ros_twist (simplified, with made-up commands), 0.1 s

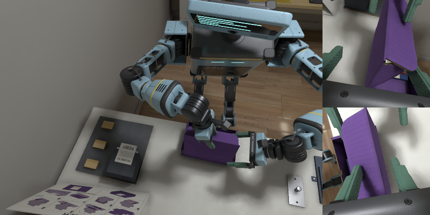R 550 -73 1036, 6 37 -93, 99 -17 -1, 50. L 569 5 992, -13 -86 -50, -99 15 0, 110. Base. Camera 924 -173 1812, -54 -12 -83, -11 99 -7

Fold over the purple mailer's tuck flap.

right_twist: {linear: {x: 0.000, y: 0.000, z: 0.000}, angular: {x: 0.00, y: 0.00, z: 0.00}}
right_gripper: {position: 0.050}
left_twist: {linear: {x: 0.000, y: 0.000, z: 0.000}, angular: {x: 0.00, y: 0.00, z: 0.00}}
left_gripper: {position: 0.110}
cmd_vel: {linear: {x: 0.000, y: 0.000}, angular: {z: 0.00}}
